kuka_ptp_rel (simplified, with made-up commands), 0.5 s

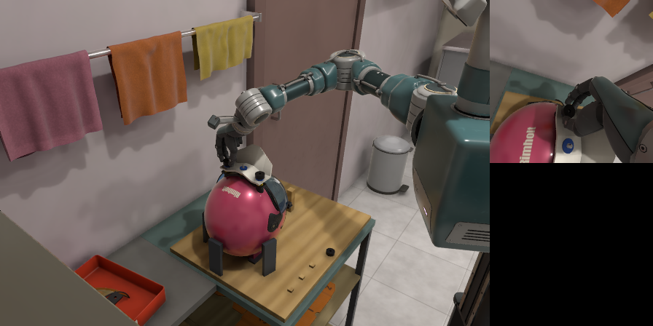R joints 89 66 -97 112 49 -87 100, 536 -323 1083, 2 1 -100, 65 -76 0, 20, tips 14 30 124, 24 66 125, 6 65 125, -10 43 56, -22 42 51. Torso joints 825. Base. Camera 330 646 1639, 14 -86 -50, -99 -16 0

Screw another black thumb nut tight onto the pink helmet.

PTP_REL {A1 -1.31, A2 -4.37, A3 1.90, A4 -4.17, A5 3.04, A6 -9.24, A7 11.83}
GRIP(5.2)
SET_middle({middle_x 0.5, middle_y 1.3, middle_z 0.5})
